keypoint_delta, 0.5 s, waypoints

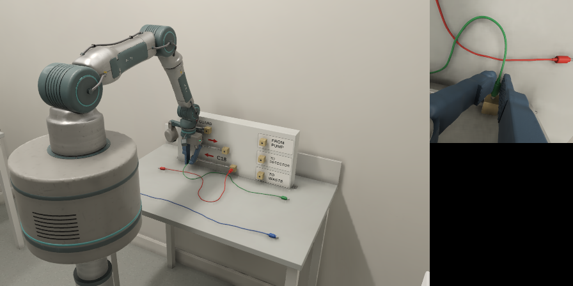R -109 774 1523, -2 100 4, -88 -4 48, 10. Base. Camera 1615, 1 41 91, 100 -2 0

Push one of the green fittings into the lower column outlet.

R499502499512500501493500512 B500500500
